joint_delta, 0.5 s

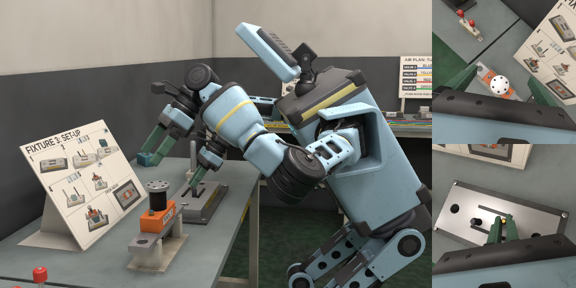R joints 129 13 -99 112 -122 77 87, 507 41 59, 55 17 -82, 31 -95 2, 10. L joints 112 61 -44 105 -120 104 48, 577 424 254, 59 20 -78, 33 -94 1, 110. Torso joints 332. Base. Camera 411 1386 490, 1 -98 -22, -100 -1 -1

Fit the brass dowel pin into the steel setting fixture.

R500500501500500500500523 B500500500
